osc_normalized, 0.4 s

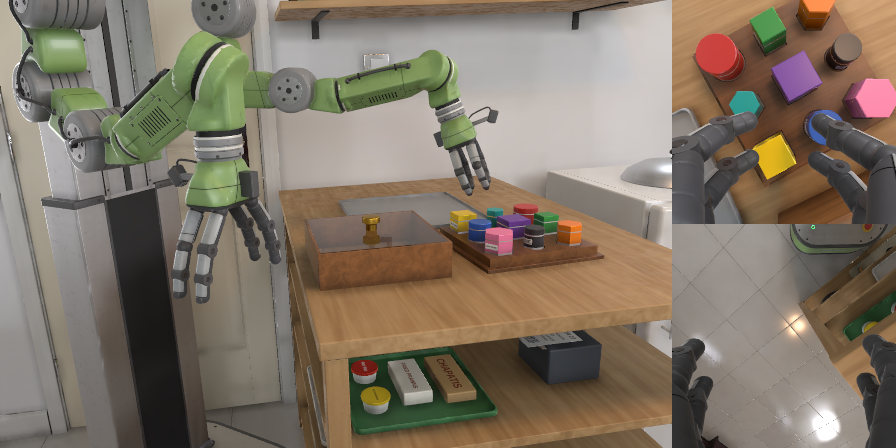R 451 -266 983, 0 0 -100, -1 100 0, 126, tips 18 -74 147, 18 74 147, -18 74 147, -18 -74 147. L 600 366 986, 36 8 -93, 22 -98 0, 44, tips 18 30 147, 18 -30 146, -18 -30 147, -18 30 146. Base. Camera 915 -769 1226, -49 83 -27, 86 50 -4

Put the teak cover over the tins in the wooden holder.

[0.000, 0.000, 0.000, 0.000, 0.000, 0.000, -1.00, 0.000, 0.000, 0.000, 0.000, 0.000, 0.000, 0.000, 0.000, 0.000, 0.000, 0.000, 0.000, -0.368, -0.413, 0.007, -0.006, 0.200, -0.432, 0.30, 0.000, 0.000, 0.000, 0.000, 0.000, 0.000, 0.000, 0.000, 0.000, 0.000, 0.000, 0.000, 0.000, 0.000, 0.000]
